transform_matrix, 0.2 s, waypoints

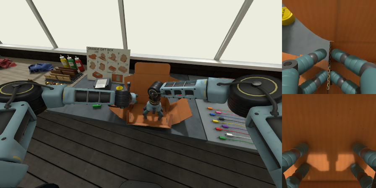R 489 -30 17, 0 0 -100, 0 -100 0, 64, tips 19 -38 131, 19 43 131, -19 42 131, -19 -40 131. L 566 116 83, 70 -1 -71, -1 -100 0, 6, tips 19 11 131, 19 -11 131, -19 -7 129, -19 7 128. Base. Head 6 43. Camera 132 8 534, 73 7 -68, 10 -99 0
right matrix: 1.000 -0.004 0.001 0.489 -0.004 -1.000 0.003 -0.030 0.001 -0.003 -1.000 0.017; gripper: 0.064; thumb: 0.019 -0.038 0.131; index: 0.019 0.043 0.131; middle: -0.019 0.042 0.131; ring: -0.019 -0.040 0.131
left matrix: 0.712 -0.009 0.702 0.566 -0.004 -1.000 -0.008 0.116 0.703 0.003 -0.712 0.083; gripper: 0.006; thumb: 0.019 0.011 0.131; index: 0.019 -0.011 0.131; middle: -0.019 -0.007 0.129; ring: -0.019 0.007 0.128
base: 0.000 0.000 0.000
head: 0.100 0.749

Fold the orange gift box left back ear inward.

right matrix: 1.000 -0.003 -0.010 0.488 -0.003 -1.000 0.001 -0.030 -0.010 -0.001 -1.000 0.004; gripper: 0.063; thumb: 0.019 -0.039 0.131; index: 0.019 0.039 0.131; middle: -0.019 0.039 0.131; ring: -0.019 -0.042 0.131
left matrix: 0.665 -0.009 0.746 0.554 -0.006 -1.000 -0.007 0.116 0.746 0.000 -0.665 0.073; gripper: 0.005; middle: -0.019 0.005 0.122; ring: -0.019 -0.005 0.122
